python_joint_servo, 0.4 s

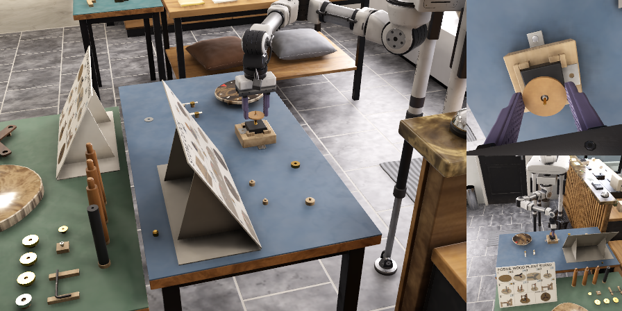R joints 40 95 -89 111 -85 89 -35, 684 129 88, 0 0 -100, 96 28 0, 51. Torso joints 642. Base. Camera 678 1563 834, 5 -85 -53, -100 -4 -3
arm.servo_j([0.691, 1.660, -1.556, 1.944, -1.481, 1.557, -0.602])
arm.gripper.move(0.051)
torso.move(0.642)
base.move(0.000, 0.000, 0.000)

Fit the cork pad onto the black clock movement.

arm.servo_j([0.690, 1.632, -1.600, 1.948, -1.524, 1.526, -0.600])
arm.gripper.move(0.039)
